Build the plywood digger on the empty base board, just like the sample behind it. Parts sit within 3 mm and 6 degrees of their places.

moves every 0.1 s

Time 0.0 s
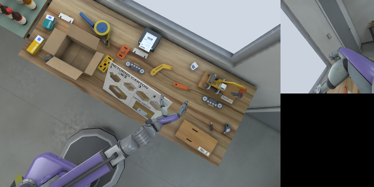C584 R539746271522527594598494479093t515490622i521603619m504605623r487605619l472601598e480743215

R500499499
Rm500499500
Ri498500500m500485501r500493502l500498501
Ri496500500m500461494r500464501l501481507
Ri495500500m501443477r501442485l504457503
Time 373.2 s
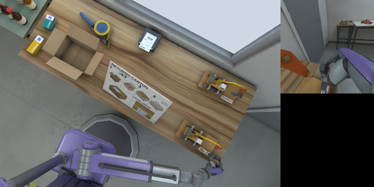C584 R615830187532572562587504451009t515526621i515566623m507533570r492528564l483531557e549795171

R486508515512504499500
R494504512506501500500
R498501506502500500500
R500499502
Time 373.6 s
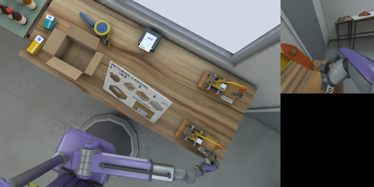C584 R611832191535564569585509448009t515526621i515566623m507533570r492528564l483531557e544799173

hold
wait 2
R499500501
hold
hold
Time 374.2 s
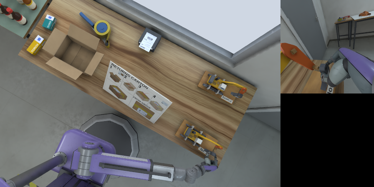C584 R611832191535564569585509448009t515526621i515566623m507533570r492528564l483531557e544799173

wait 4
R500499501
hold
hold
hold
R500500501501500499500
R501500502
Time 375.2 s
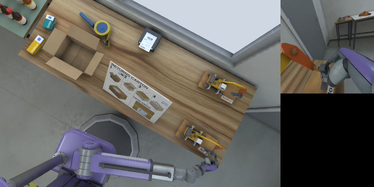C584 R612832192535563569585509449009t515526621i515566623m507533570r492528564l483531557e544800173

R502500504501500500500
R502500504502500500500
R501500504
hold
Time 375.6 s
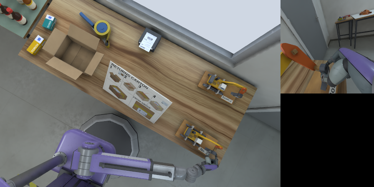C584 R613832193535562570585510449009t515526621i515566623m507533570r492528564l483531557e545800174

R501499503
R502499504
R502499505
R502499505
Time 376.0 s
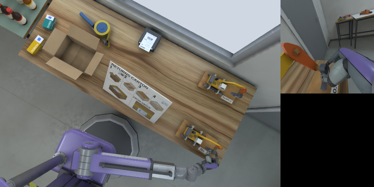C584 R613832195535562570585510449009t515526621i515566623m507533570r492528564l483531557e545800175

R502499505
R502499504
R501499503
hold
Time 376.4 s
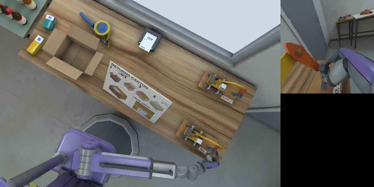C584 R614832196535562570585510449009t515526621i515566623m507533570r492528564l483531557e546800176

R499499501
hold
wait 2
R500499501
R501499503
